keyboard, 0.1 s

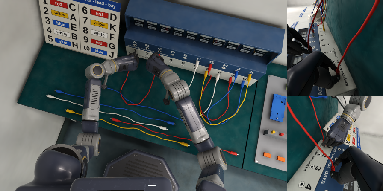R 52 1016 468, 21 56 80, -96 -3 28, 1, tips 14 35 124, 16 58 126, 7 45 64, -10 43 57, -22 41 51. L -58 1097 515, 24 55 80, -96 3 27, 0, tips 14 -37 123, 17 -58 126, 7 -45 62, -10 -43 56, -22 -42 51. Base. Camera 1148, -1 96 28, 100 1 0

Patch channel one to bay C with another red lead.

R> x1 L> w2
